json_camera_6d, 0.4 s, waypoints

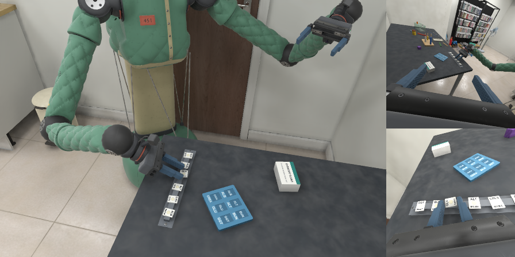R -42 129 894, 83 47 32, -7 64 -76, 31. L 401 -271 951, -67 66 -32, -71 -47 53, 110. Camera 704, 0 -76 -64
{"right": {"position": [-0.042, 0.129, 0.894], "rotation": [0.561, -0.607, -0.563, -0.069, 0.644, -0.762], "gripper": 0.031}, "left": {"position": [0.401, -0.271, 0.951], "rotation": [-0.197, -0.585, -0.787, -0.711, -0.467, 0.525], "gripper": 0.110}}

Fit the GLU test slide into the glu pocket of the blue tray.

{"right": {"position": [-0.042, 0.129, 0.895], "rotation": [0.561, -0.607, -0.563, -0.068, 0.644, -0.762], "gripper": 0.026}, "left": {"position": [0.401, -0.271, 0.951], "rotation": [-0.198, -0.585, -0.786, -0.712, -0.466, 0.526], "gripper": 0.110}}
